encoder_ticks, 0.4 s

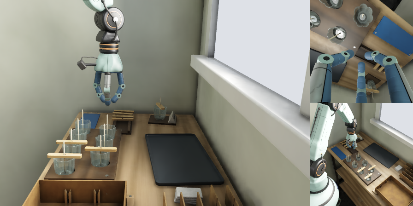R joints -23 25 115 -6 33 -61, 391 175 124, 0 -1 -100, 1 100 -1, 25, tips 0 -27 147, 15 9 147, -15 9 147. Torso joints 282. Base. Camera 475 -847 390, 6 96 -26, 100 -5 4
1782,2336,3355,1980,2429,1352,25,0,-27,147,15,9,147,-15,9,147,282,0,0,2048

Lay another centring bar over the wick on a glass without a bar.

1702,2450,3202,1977,2469,1432,25,0,-27,147,15,9,147,-16,9,147,282,0,0,2048
